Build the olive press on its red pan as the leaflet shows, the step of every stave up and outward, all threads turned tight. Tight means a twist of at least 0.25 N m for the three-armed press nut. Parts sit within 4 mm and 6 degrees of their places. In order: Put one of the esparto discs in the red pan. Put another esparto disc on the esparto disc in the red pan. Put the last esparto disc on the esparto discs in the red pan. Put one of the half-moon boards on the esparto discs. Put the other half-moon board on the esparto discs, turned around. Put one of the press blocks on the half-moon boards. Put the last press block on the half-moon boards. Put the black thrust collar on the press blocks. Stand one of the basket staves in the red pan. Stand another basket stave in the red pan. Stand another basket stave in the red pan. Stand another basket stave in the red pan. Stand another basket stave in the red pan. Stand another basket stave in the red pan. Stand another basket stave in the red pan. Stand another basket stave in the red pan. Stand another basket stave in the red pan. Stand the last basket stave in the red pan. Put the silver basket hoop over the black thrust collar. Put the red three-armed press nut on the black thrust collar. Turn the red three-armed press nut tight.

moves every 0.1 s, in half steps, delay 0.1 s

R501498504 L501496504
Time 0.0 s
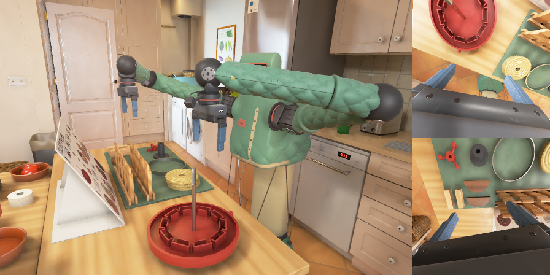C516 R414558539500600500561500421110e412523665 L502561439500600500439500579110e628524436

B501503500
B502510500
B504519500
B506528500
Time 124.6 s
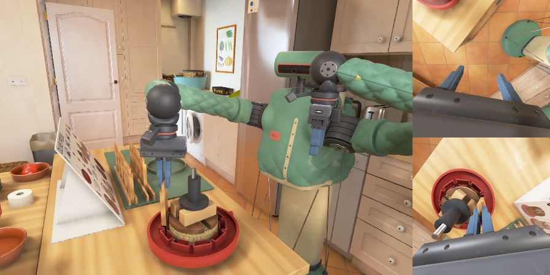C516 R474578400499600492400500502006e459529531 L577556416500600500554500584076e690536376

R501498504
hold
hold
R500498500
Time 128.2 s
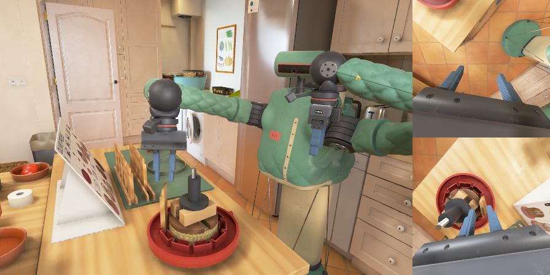C516 R474568401500598480400500502026e456527538 L577556416500600500554500584076e691536376

R501374504
R497376505e530448480
R493384512500498500500
R482412529502492501500
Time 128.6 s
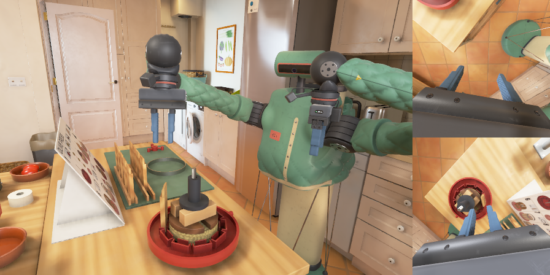C516 R473542402500598480400500501026e461515537 L577556416500600500554500584076e690536376

R466446547505486503500
R444484569507480504500
R432514588511476504500
R428532595513472503500
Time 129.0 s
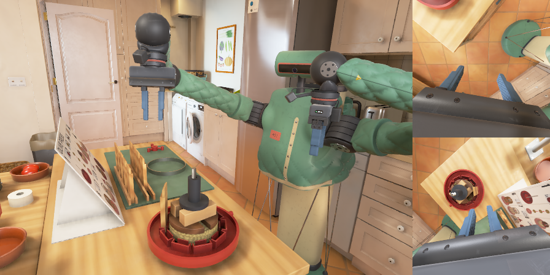C516 R462537416500599486401498487026e456514547 L577556416500600500554500584076e690536376

R425536600513470503500
R427538600513472501500e469528559
R430540595513474501500
R436550585511474502500
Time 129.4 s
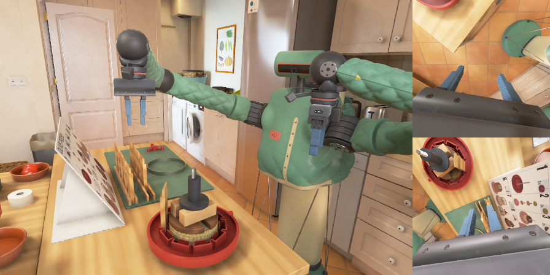C516 R445546437500600495406499465026e448520563 L577556416500600500554500584076e691536376

R447564570508478500500
R464584548506488501500
R478602530504494501500
R493610512502496500500
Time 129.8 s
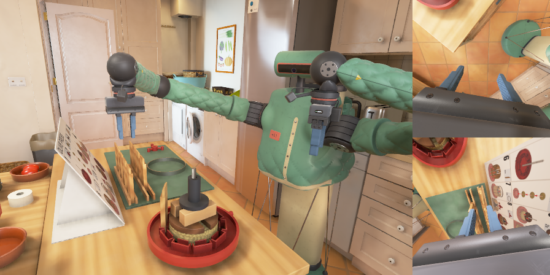C516 R437565447500600500411500455026e443530573 L577556416500600500554500584076e691536376

R499606506e487554497
R503590503e491546496
R501566504e494536491
R501538504
